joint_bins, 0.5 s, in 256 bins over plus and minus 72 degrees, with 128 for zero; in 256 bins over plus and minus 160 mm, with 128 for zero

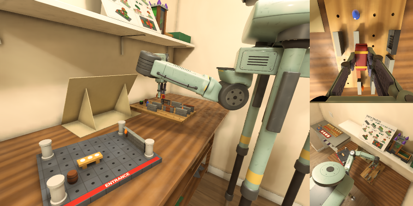R joints -22 106 83 103 73 92 -71, 641 -255 124, 1 -1 -100, -20 -98 1, 25. Torso joints 619. Base. Camera 254 662 355, 41 -87 -28, -90 -44 6

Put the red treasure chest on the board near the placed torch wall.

94 124 118 151 125 132 141 0 127 128 128 128
